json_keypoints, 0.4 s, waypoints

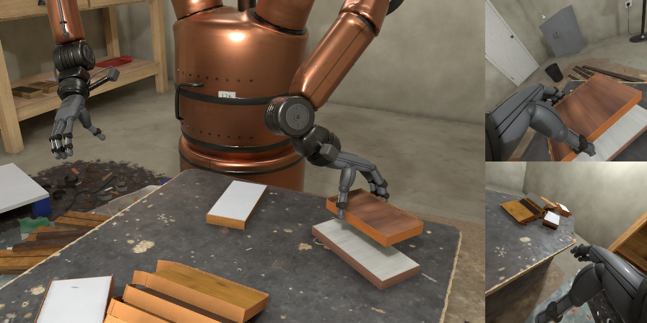R 532 -86 120, 1 40 -92, 97 22 11, 81, tips 13 -24 96, 17 102 96, 3 103 97, -10 103 94. L 430 476 79, 16 34 -93, 80 -59 -8, 79, tips 14 15 101, 18 -77 105, 3 -76 106, -10 -75 103. Camera 1155 608 490, -80 -42 -42, -46 89 0
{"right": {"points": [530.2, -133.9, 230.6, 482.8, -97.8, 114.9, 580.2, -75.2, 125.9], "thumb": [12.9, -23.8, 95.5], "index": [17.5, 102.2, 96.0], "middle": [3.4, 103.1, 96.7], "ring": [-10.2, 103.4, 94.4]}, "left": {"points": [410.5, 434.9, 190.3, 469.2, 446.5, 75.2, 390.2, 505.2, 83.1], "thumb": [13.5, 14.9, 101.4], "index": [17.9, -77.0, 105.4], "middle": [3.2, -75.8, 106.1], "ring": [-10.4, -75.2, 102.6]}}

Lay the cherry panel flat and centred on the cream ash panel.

{"right": {"points": [530.1, -133.8, 230.6, 482.7, -97.7, 115.0, 580.1, -75.0, 125.8], "thumb": [12.6, -24.6, 95.0], "index": [17.5, 102.6, 95.8], "middle": [3.4, 103.2, 96.7], "ring": [-10.1, 103.6, 94.3]}, "left": {"points": [419.2, 432.9, 161.9, 470.9, 446.7, 46.6, 404.2, 497.3, 53.3], "thumb": [10.5, -18.6, 104.3], "index": [17.4, -46.7, 100.8], "middle": [3.7, -53.4, 101.9], "ring": [-10.1, -68.0, 102.6]}}
